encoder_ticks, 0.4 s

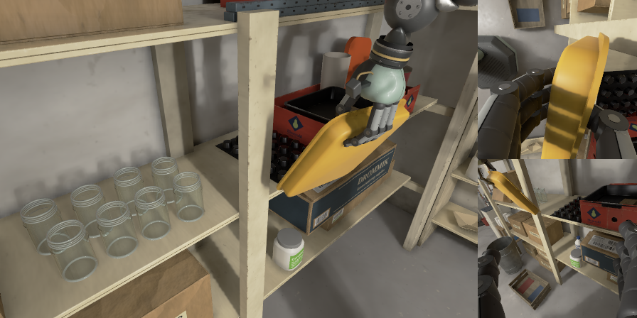R joints 45 45 -18 114 -65 31 165, 484 -59 1260, -2 99 -17, 99 -1 -13, 126, tips 0 -75 145, 23 74 147, 0 74 147, -23 74 147. L joints 145 -7 60 128 66 50 -20, 146 541 1297, 10 16 -98, 74 65 18, 0, tips 0 10 144, 23 -5 145, 0 -6 146, -23 -8 146. Torso joints 786. Camera -403 717 1568, 85 8 -52, 8 -100 -1
2562,2561,1840,3351,1312,2402,3923,126,0,-75,145,23,74,147,0,74,147,-23,74,147,3700,1969,2728,3506,2797,2614,1826,0,0,10,144,23,-5,145,0,-6,146,-23,-8,146,786

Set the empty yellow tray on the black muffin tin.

2561,2561,1841,3352,1312,2401,3924,126,0,-75,145,23,74,147,0,74,147,-23,74,147,3723,1939,2820,3527,2865,2640,1991,0,0,-14,131,23,15,134,0,9,139,-23,8,139,786
